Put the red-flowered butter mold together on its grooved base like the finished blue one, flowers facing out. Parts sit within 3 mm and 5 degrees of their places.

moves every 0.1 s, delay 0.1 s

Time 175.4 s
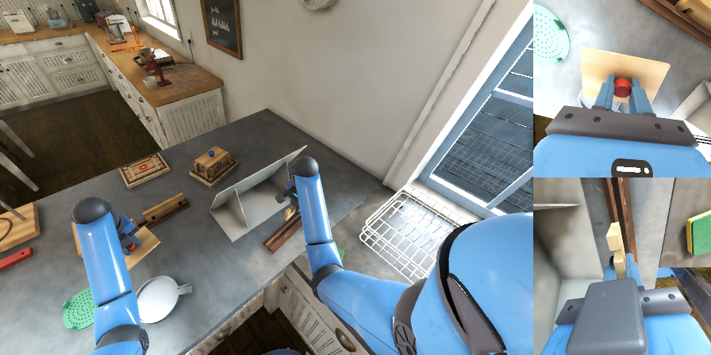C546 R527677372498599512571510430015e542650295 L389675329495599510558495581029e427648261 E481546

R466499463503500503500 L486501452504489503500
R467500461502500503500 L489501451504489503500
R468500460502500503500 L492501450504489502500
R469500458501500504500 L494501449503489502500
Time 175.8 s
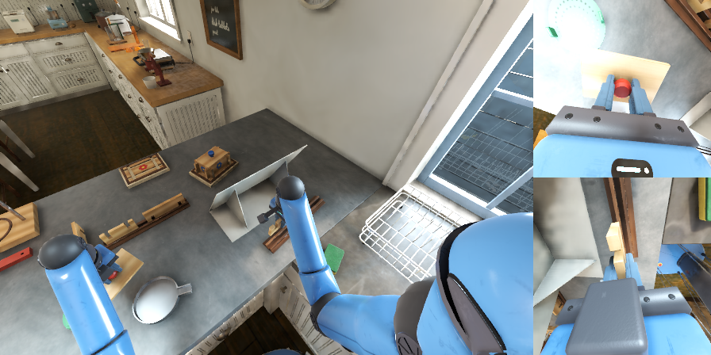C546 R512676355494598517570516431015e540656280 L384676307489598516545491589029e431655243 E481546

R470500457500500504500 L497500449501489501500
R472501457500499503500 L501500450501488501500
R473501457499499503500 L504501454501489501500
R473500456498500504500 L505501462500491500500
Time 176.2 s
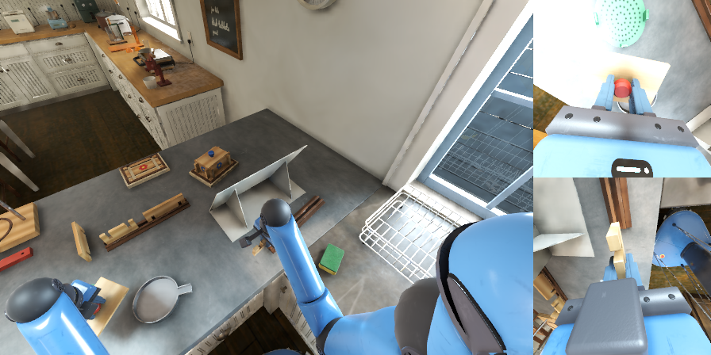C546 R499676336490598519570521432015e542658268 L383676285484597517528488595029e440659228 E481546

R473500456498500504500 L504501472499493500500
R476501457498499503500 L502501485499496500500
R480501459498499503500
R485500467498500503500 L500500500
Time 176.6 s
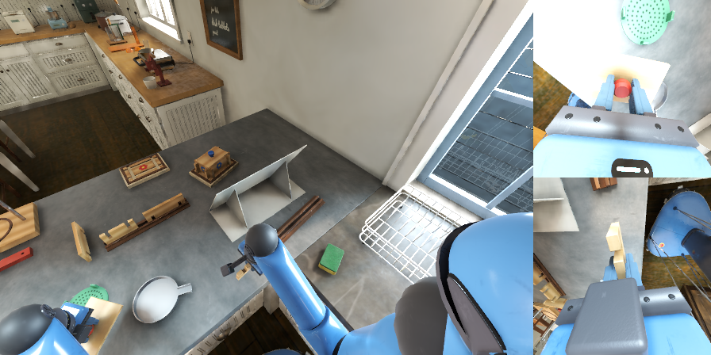C546 R488676317485597517569522431015e546659259 L385676275483597515520489597029e447659221 E481546

R491500476498500502500
R496501488498500501500
hold
hold
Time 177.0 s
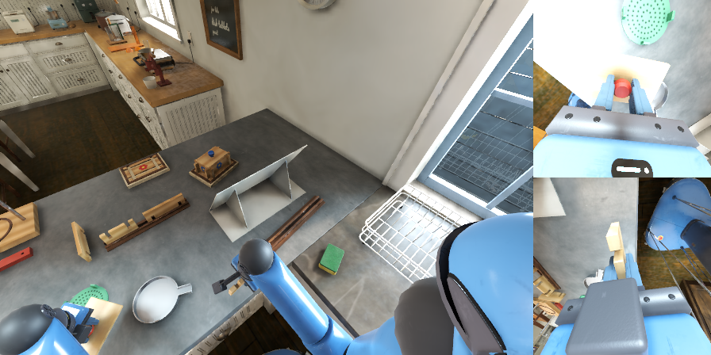C546 R485676308483597514569522431015e549659256 L385676274483597515520489597029e447659221 E481546

hold
L500499500 B500501501
B498504508
B496511522
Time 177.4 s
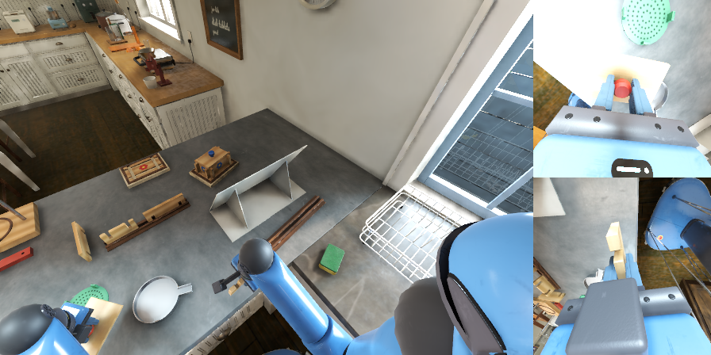C546 R485676308482597514569522431015e549659256 L385676274483597515520489597029e447659221 E481546

R499499498 B493519537
B490525550
B488530559
B487533566
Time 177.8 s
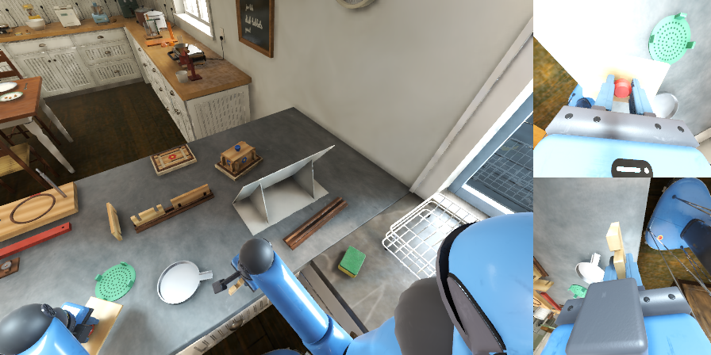C546 R485676307482597514569522431015e551659255 L385676274483597515520489597029e448659222 E481546

B486534569
B486533567
B488530561
B490526552
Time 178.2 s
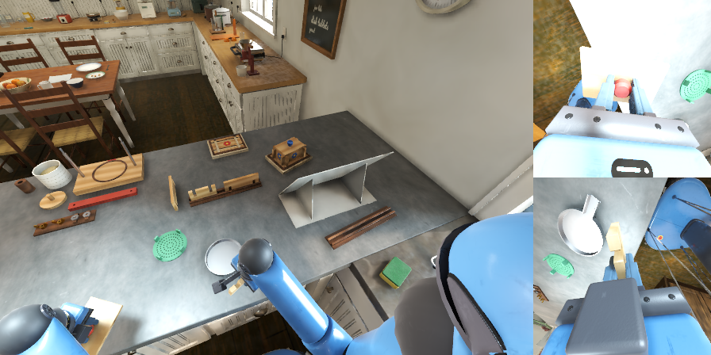C546 R485676308483597514569522431015e552659256 L385676274483597515520489597029e450659223 E481546

B492520540
B495513526
B498505512
R503500502 B500505510
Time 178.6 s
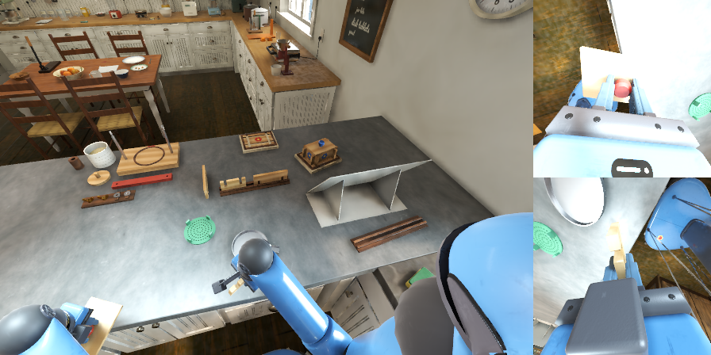C546 R486676308483597514569522431015e551659257 L386677275483597515520488597029e449659222 E481546

B502511522
B502520537
B502528550
B502534560
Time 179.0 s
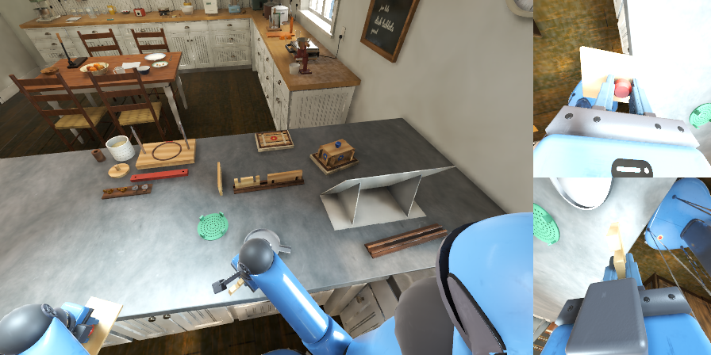C546 R484676307481597514568523431015e548659254 L384675274482597514521489597029e446659221 E481546

B502537566
B502537568
B502536567
B501532561
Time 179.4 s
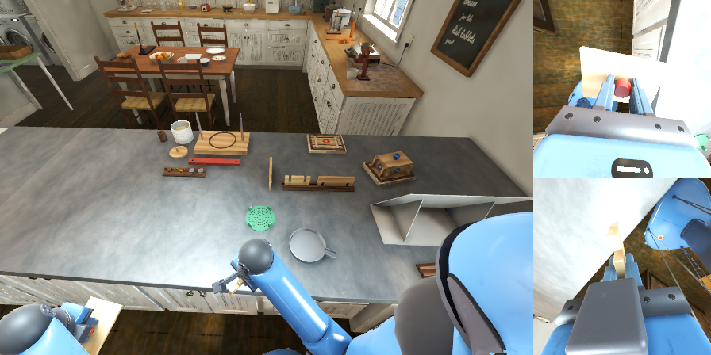C546 R486676308483598514569522431015e553659255 L386677274483597515520489597029e451659222 E481546

B501527552
B502520539
B502513525
hold
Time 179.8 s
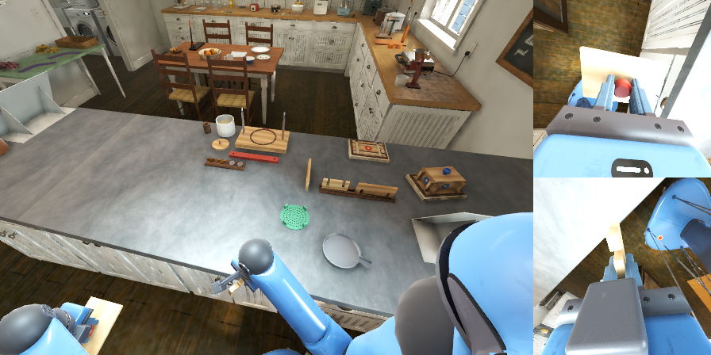C546 R486676308483597514569522431015e551659256 L385676275483597515520488597029e449659222 E481546

hold
hold
hold
hold
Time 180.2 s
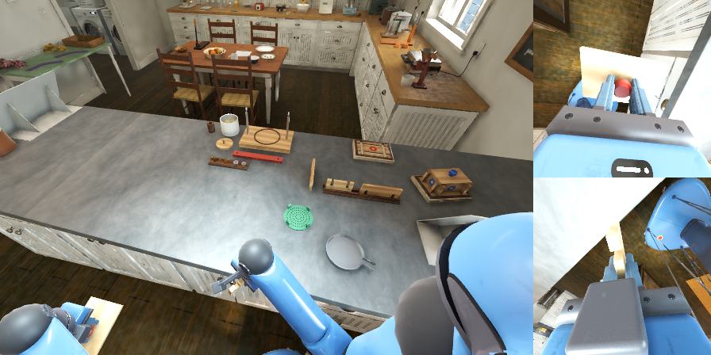C546 R485676308482597514569522431015e548659256 L385676274483597515520489597029e446659220 E481546

hold
hold
hold
hold
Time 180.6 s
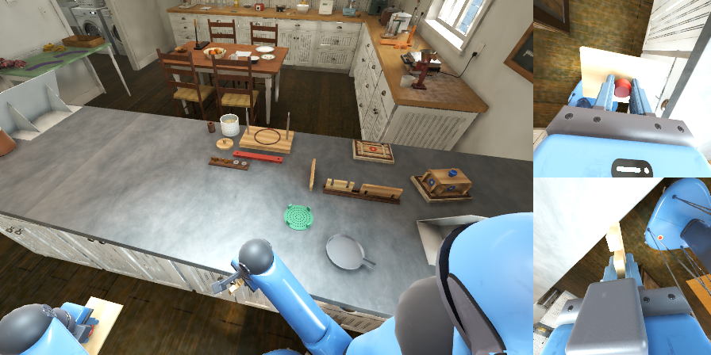C546 R485676308483597514569522431015e550659256 L385676275483597515520489597029e448659221 E481546

hold
E503500
E521498
E551495
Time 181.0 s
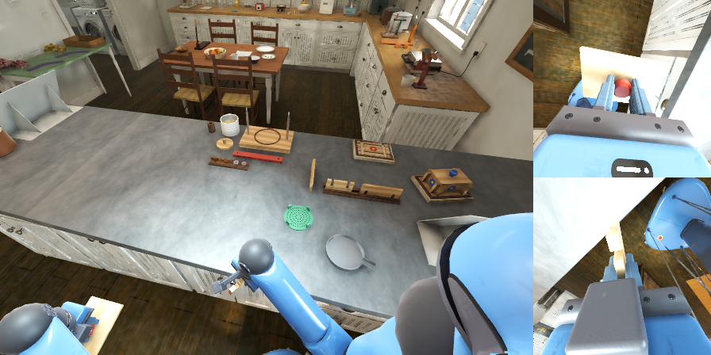C546 R486676308482597514568522430015e549659255 L385676275483597515521489597029e447659221 E482546

E584491
E608489
E616488
E605489
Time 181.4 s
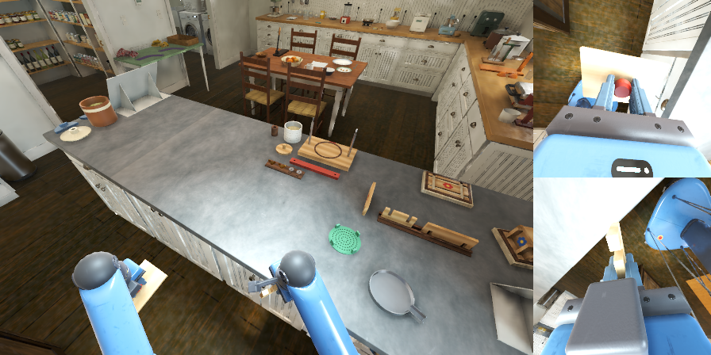C544 R516677308489597519539522411015e556660236 L410677313490597520554489583029e449660240 E503544

E577492
hold
hold
hold
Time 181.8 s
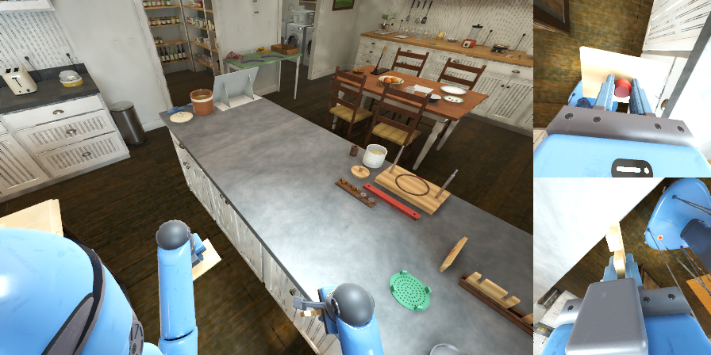C542 R541678299496597522508522403015e557661218 L443678338496597522578489562029e456661256 E521542

hold
hold
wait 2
B501502500
B505507500
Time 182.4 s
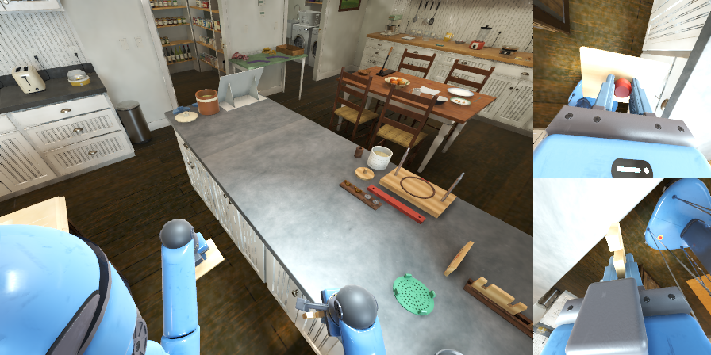C542 R542678299496597522507522403015e557661218 L444678338497597522579489561029e456661257 E522542

B510514500
B516522500
B521530499
B526536499
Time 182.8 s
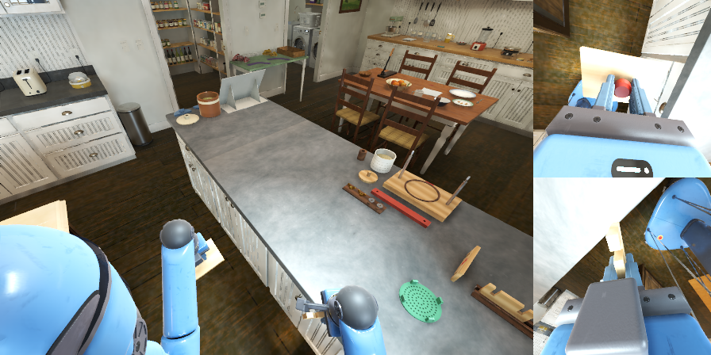C542 R541678299495597523507523403015e557661218 L444677339496597523579489561029e456661257 E522542

B530541499
B533546499
B535550499
B537553499
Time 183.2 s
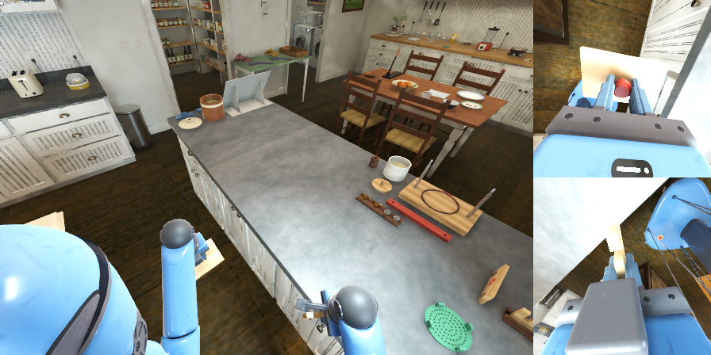C542 R542678299496597522507522403015e558661215 L444678338497597522579489561029e458661254 E522542

B539554499
B540555499
B539554499
B537552498
